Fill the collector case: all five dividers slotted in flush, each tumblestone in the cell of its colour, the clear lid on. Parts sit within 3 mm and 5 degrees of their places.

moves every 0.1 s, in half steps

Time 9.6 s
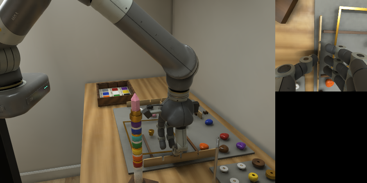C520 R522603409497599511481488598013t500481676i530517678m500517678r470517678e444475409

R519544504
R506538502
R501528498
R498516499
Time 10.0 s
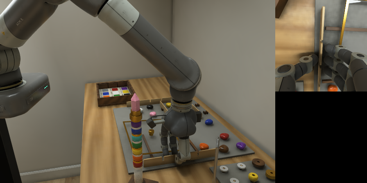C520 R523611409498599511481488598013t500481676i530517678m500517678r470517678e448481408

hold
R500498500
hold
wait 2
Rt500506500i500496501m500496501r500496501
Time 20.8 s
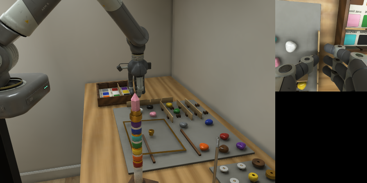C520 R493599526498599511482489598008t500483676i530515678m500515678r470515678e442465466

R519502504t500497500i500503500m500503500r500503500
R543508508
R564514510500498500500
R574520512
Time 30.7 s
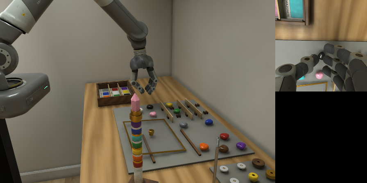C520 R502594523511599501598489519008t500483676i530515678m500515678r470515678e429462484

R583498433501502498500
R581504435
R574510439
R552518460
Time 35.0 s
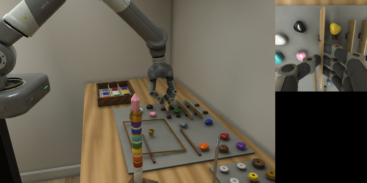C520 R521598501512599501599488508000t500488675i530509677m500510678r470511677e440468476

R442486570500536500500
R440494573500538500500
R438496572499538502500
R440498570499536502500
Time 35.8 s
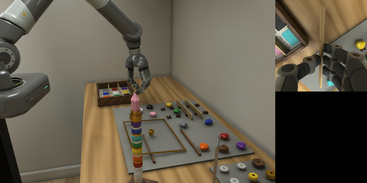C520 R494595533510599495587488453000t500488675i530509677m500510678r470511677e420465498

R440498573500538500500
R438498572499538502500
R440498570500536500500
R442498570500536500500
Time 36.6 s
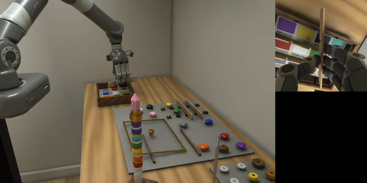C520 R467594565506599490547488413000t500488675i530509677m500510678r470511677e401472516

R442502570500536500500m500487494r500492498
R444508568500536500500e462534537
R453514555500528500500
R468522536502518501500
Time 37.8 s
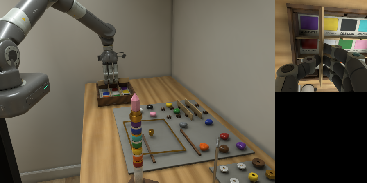C520 R453599582503599489519489402000t500488675i530509677m500510678r470511678e393481526

R501510496509506501500
R501516496507504500500
R499522497
R497524501
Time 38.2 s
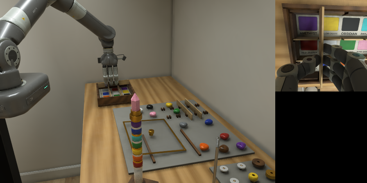C520 R453603581502600493516493402000t500488675i530509677m500510678r470511678e394481525

R500524500r500491496
R501524498
R501524498
R499524497
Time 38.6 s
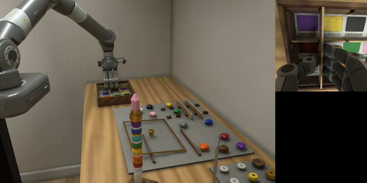C520 R453608581502600494516493402000t500488675i530509677m500509677r470511677e395483527

R501524496
R501516496
hold
hold
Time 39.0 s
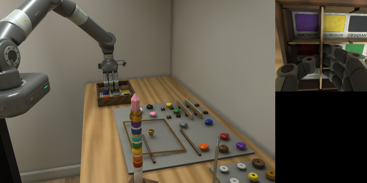C520 R452611581502600494516493402000t500488675i530508677m500509677r470511677e395485528

R500500500
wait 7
Rt500519491i500490495m500488495r500492497
Rt500509496i500495498m500494498r500496499
Rt500499500i500501500m500501500r500501500
R500500500t500498500i500502500m500502500r500502500
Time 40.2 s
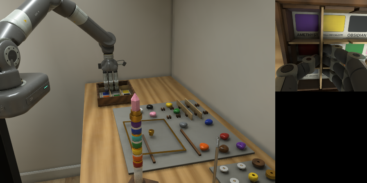C520 R453611581502600493516493402001t500487675i530510678m500511678r470512678e395485528

Rt500498500i500503500m500503500r500503500
hold
Ri500501500m500501500r500501500
hold
hold
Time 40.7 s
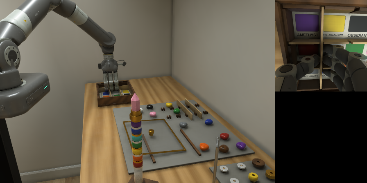C520 R453611582502600493516493402004t500485675i530512678m500513678r470514678e395485528

R501480498
R503460495t500499500i500502500m500501500
R514444487500496500500
R528438480500488500500
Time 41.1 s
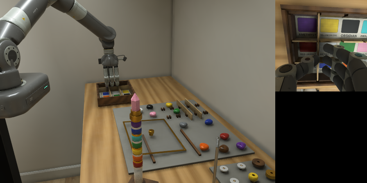C520 R455601580503600494519493402006t500484675i530513678m500513678r470514678e395480525

R551450465499478502500t500499500i500501500m500501500r500501500
R570470451499468502500i500501500
R581486446499464502500m500501500
R583494446498464499500
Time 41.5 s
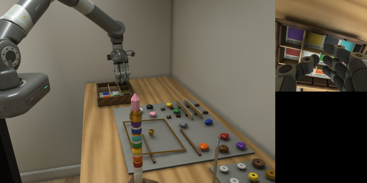C520 R468595571503600494539493408007t500484675i530514678m500514678r470515678e403475518

R581496446498466499500
R579498445498466499500
R581498446500466500500t500499500
R581498446500464500500
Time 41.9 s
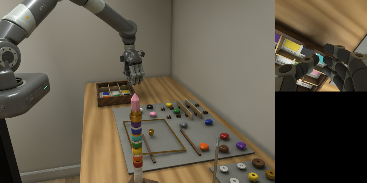C520 R489595557506600494565492424008t500483675i530514678m500514678r470515678e414475513

R581498446498464499500
R581498446498466499500
R581498446500466500500
R582498445501464498500
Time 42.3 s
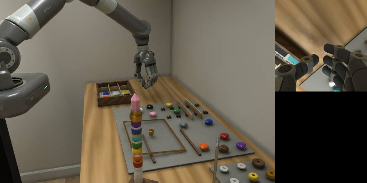C520 R505594547507600495581491442008t500483675i530514678m500514678r470515678e426477506

R579498445499464497500
R579498445499466497500
R581500446501466498500
R581498446501464498500
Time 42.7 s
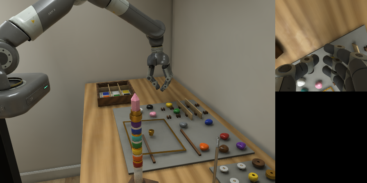C520 R525594533509600498595490470008t500483675i530514678m500514678r470515678e438480497

R579498445498464499500
R581498446498466499500
R582500445501466498500
R580500444501466498500
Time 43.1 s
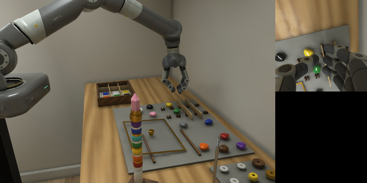C520 R543594521510599500599490496008t500483675i530514678m500514678r470515678e449487488

R577504448501466498500
R571512454501468498500
R550520466499478497500
R527524482501488498500
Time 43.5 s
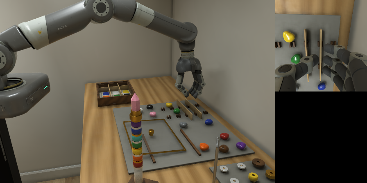C520 R556596512511599502598489516008t500483675i530514678m500514678r470515678e459499480

R511514495
hold
R500498500499500497500
hold
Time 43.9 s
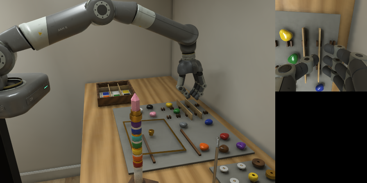C520 R557598511511599502598488518008t500483675i530514678m500514678r470515678e460500480

hold
R504516491500498500500t500497500i500503500m500503500r500503500
R504532483
R504544488
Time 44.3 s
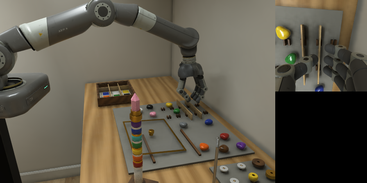C520 R558603509511599502598488519013t500481675i530517678m500517678r470517678e461502479

R499546497
R500540500
R500528500
R498514499
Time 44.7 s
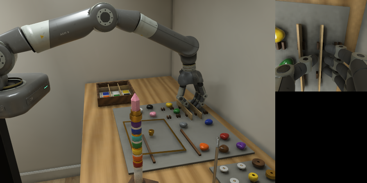C520 R558611509511599502598488519014t500480675i530517678m500517678r470518678e462507479

hold
R500498500
hold
Rt500503500i500497500m500497500r500497500
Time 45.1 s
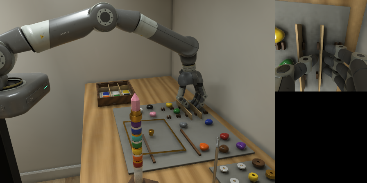C520 R558611509511599502598488519014t500480675i530517678m500517678r470518678e462507479

Rt500504500i500496500m500496500r500496500
Rr500496500
Rt500504500i500496500m500496500r500496500
Rt500504500i500496500m500496500r500496500
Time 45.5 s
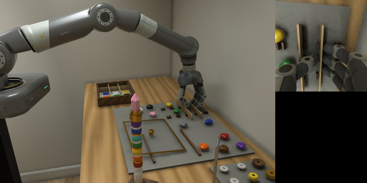C520 R558611509512599502598488519005t500484675i530513678m500513678r470513678e462507479

Ri500496500m500496500r500496500
Rt500504500i500496500m500496500r500495500
Rt500499500i500501500m500495500r500495500
Rt500508496i500496498m500497498r500497498
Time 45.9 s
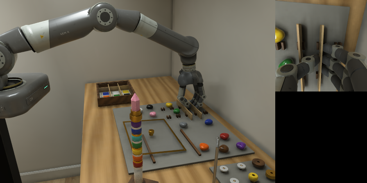C520 R558611509512599502598488519001t500485676i530511678m500509678r470509679e462506479

Rt500516492i500492496m500493496r500493496
Rt500523488i500489495m500490495r500491495
Rr500490495
hold
Rt500520490
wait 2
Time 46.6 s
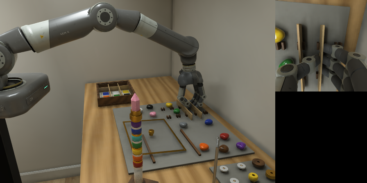C520 R558611509512599502598488519000t500488674i530510677m500509677r470509677e462506479

hold
hold
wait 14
R500480500
R496456502500498500500
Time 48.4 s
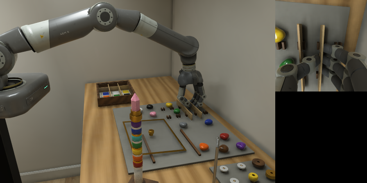C520 R558609509511599502598488519000t500488674i530509677m500509677r470509677e462505479

R477438513500490500500
R453436526500480500500
R433454537500470500500
R422478543499464502500
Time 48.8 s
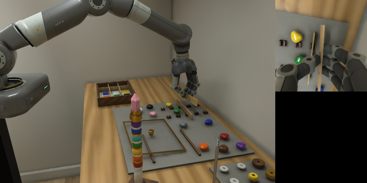C520 R551598513512599504595488530000t500488674i530510677m500509677r470509677e455490479

R417492547499464502500
R417494547499464502500
R415496546499462502500i500490496m500489495
R415498546501462503500
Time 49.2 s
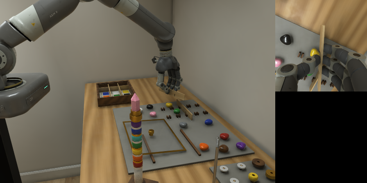C520 R530596525510599507580488558000t500488674i530510677m500509677r470509677e447478480

R417498547502464501500
R417496547500464500500
R417496547499462502500
R417498547499462502500
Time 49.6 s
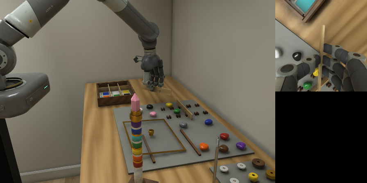C520 R511595536507599509560488579000t500488674i530510677m500509677r470509677e440470481

R417498547499464502500
R417498547502464501500
R417498547502464501500
R418498545499464502500
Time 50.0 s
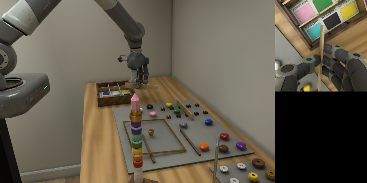C520 R492595546504599511535488593000t500488674i530510677m500509677r470509677e434466483

R415496546499462502500
R417496547500462500500
R418498545500464500500
R417500547501464503500
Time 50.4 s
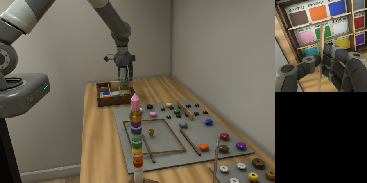C520 R473594557501599511507489599000t500488674i530510677m500509677r470509677e429463486

R419504547501464503500
R426510541500468500500
R445520530500478500500
R469524517502486501500
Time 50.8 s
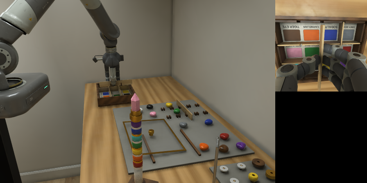C520 R457597566498599511484489598000t500488674i530510677m500509677r470509677e427464490

R488516506
hold
R500498500500500500500
hold
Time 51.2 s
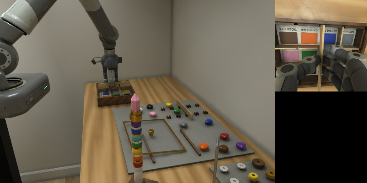C520 R455599567497599511481488597000t500488674i530510677m500509677r470509677e427465491

R500502500
R501506498504500501500
R501512498508498503500
R501518496
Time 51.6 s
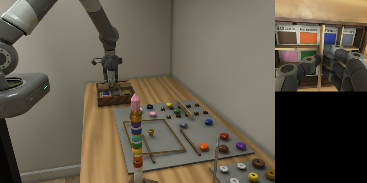C520 R456600567496599514480485597000t500488674i530510677m500509677r470509677e429465490

R499522497
R497522501e501508513
R500522500
R501522498
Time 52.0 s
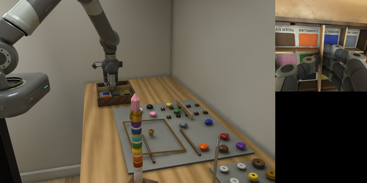C520 R455605567496599515480485597000t500488674i530510677m500509677r470509677e430468492

R501524498
R500522500501500498500
R500518500
R500510500
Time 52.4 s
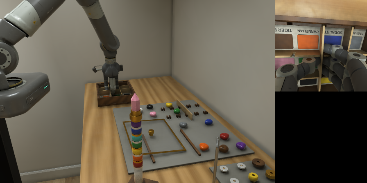C520 R456610567496599515480485597000t500488674i530510677m500509677r470509677e432470494

hold
hold
Rt500515493i500492497m500491496r500492497
Rt500505498i500497499m500497499r500497499
Rt500499500i500501500m500501500r500501500
Rt500498500i500502500m500502500r500502500
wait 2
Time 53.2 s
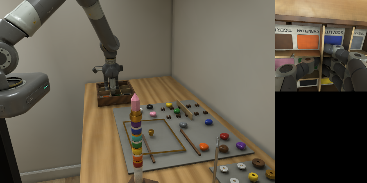C520 R456611567496599515480485597003t500485675i530512677m500511677r470511677e432470494

hold
hold
R500480500
R502458497500502500500
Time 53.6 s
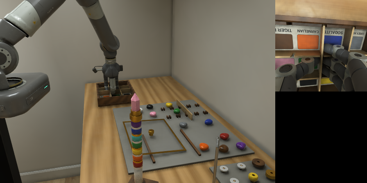C520 R456609567496599515480485597003t500485675i530512677m500512677r470511677e431469493

R512440489500508500500
R527436482500514500500
R549452471499524502500t500501500i500501500m500501500r500501500
R563472461499532502500t500499500i500502500m500502500r500502500
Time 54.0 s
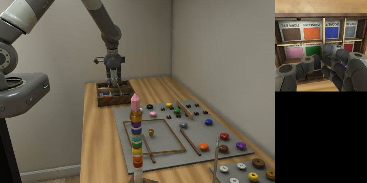C520 R462597563498599515491485598003t500485675i530512677m500512677r470512677e428463487

R569488456497534501500t500498501r500503501
R569494456498534499500i500502501m500502501
R568498457500534500500t500498501
R568498457500536500500
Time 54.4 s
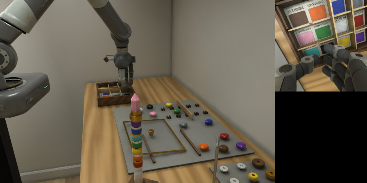C520 R477595553502599515518485597007t500484675i530515678m500514678r470514678e430462483

R569498456498536499500
R568498457498534499500
R568498457498534499500
R569498456500534500500
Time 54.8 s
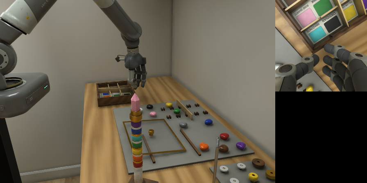C520 R493594543506599512544486589008t500483676i530515678m500515678r470514678e433464481

R568498457500534500500
R568498457497536501500
R568498457497536501500
R568498457500534500500
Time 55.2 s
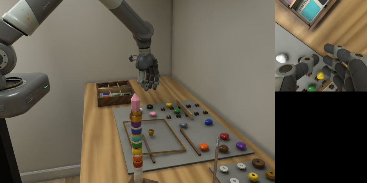C520 R507594534508599510564487576008t500483676i530515678m500515678r470514678e438467480

R569496456500534500500
R569498456498536499500
R569498460498534499500
R568498457500534500500
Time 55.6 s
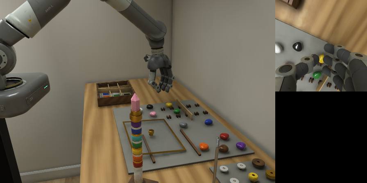C520 R522594525510599507582488556008t500483676i530515678m500515678r470514678e443473480

R569498456500534500500
R568500457500534500500
R566506460498534499500
R560512462498530499500
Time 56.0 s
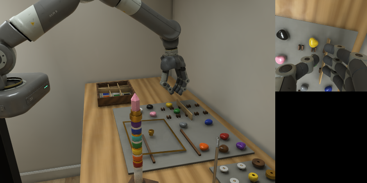C520 R539594514511599503595489529008t500483676i530515678m500515678r470514678e450481480

R543520473500522500500
R526522484501512498500
R512514494
R501504498
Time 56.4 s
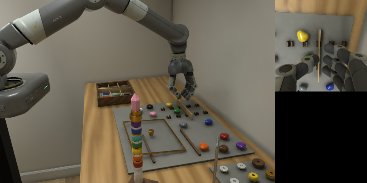C520 R546598510511599502598489518008t500483676i530515678m500515678r470514678e454487479

R497500501500500500500
hold
hold
R502514489t500498500i500501500m500501500r500502500
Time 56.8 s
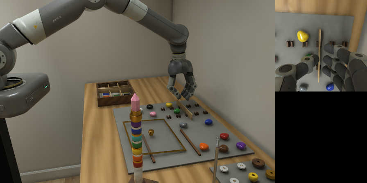C520 R546598510511599502598489518008t500483676i530515678m500515678r470514678e454487479

R506530480498498499500
R504544483
R502548494
R501540498
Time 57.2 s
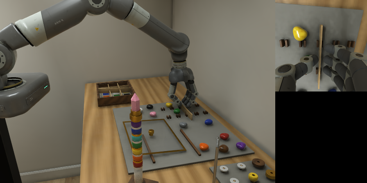C520 R547608507511599502598489519011t500482676i530516678m500515678r470516678e456491479

R501528498
R498514499
hold
hold
hold
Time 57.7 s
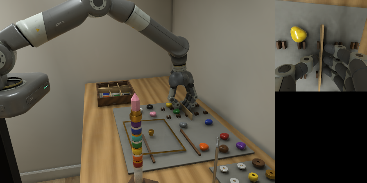C520 R547610507511599502598489519011t500482676i530516678m500516678r470516678e457493479

Rt500504501i500495500m500494500r500495500
hold
Rt500505500i500494500m500494500r500495500
Rt500506500i500494500m500495500r500494500
